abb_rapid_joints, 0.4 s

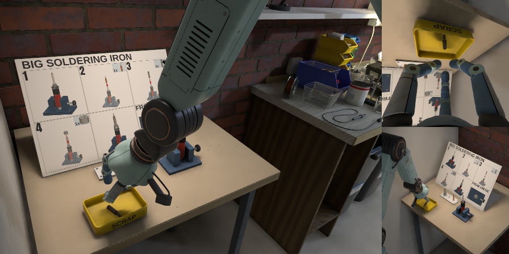R joints -29 27 126 1 -13 -59, 428 272 79, 44 31 -84, -1 94 34, 20, tips 0 -18 146, 16 9 147, -16 9 147. Torso joints 271. Base. Camera -31 351 491, 76 -42 -49, -43 -90 9
MoveAbsJ [-29.5,27.4,125.8,1.2,-12.9,-58.9], vmax, fine, tool0;
g_MoveTo 20.0;
Set_thumb [0.0,-17.9,146.3];
Set_index [15.7,9.1,146.8];
Set_middle [-15.7,8.8,146.8];
Set_torso [271.2];
Set_base [0.0,0.0,0.0];

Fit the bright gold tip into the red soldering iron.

MoveAbsJ [-25.3,25.0,112.2,0.2,14.0,-59.9], vmax, fine, tool0;
g_MoveTo 20.6;
Set_thumb [0.0,-17.7,146.2];
Set_index [15.8,9.1,146.7];
Set_middle [-16.4,9.3,147.1];
Set_base [-0.1,0.0,0.0];
